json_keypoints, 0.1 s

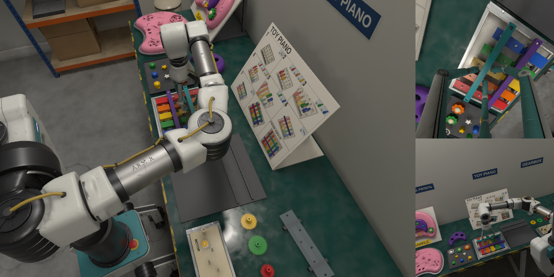R 517 188 51, 5 -2 -100, -98 18 -5, 32, tips 0 -23 199, 19 12 199, -19 12 199. Base. Camera 304 -490 812, 22 54 -82, 90 -44 -5
{"arm": {"points": [510.6, 189.9, 170.9, 542.4, 182.9, 52.4, 491.0, 192.3, 49.6], "thumb": [0.0, -23.0, 199.4], "index": [18.9, 11.5, 198.6], "middle": [-19.2, 11.8, 199.1]}, "base": [0.0, 0.0, 0.000]}

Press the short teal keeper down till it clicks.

{"arm": {"points": [513.2, 188.4, 181.1, 542.7, 183.2, 61.9, 490.2, 192.8, 60.4], "thumb": [0.0, -22.9, 199.5], "index": [20.5, 11.5, 199.5], "middle": [-19.0, 11.9, 199.0]}, "base": [0.1, 0.1, 0.000]}
